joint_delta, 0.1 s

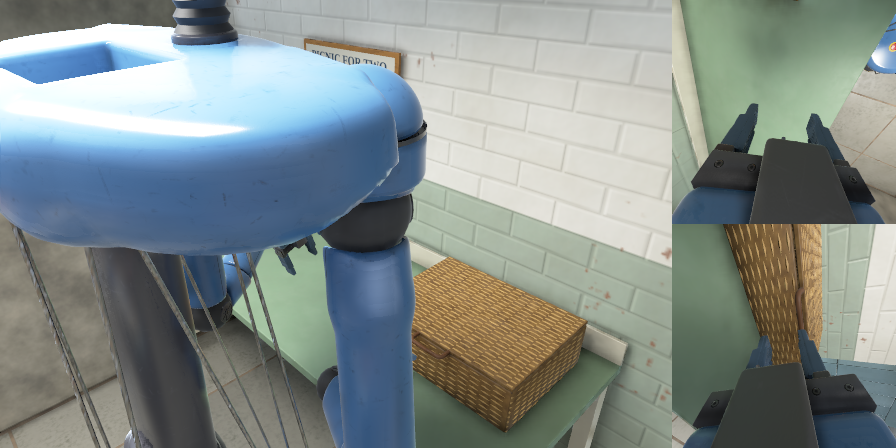R joints -59 -21 94 -75 -57 6, 394 -49 943, 93 -2 -37, 37 -1 93, 40. L joints 24 -7 124 8 -99 -112, 426 338 1041, 34 0 -94, -94 0 -34, 71. Torso joints 839. Base. Camera -311 -594 1772, 60 65 -47, 72 -69 -3

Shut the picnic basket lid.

R513505494502513495500 L495508487497502504500 B451500500
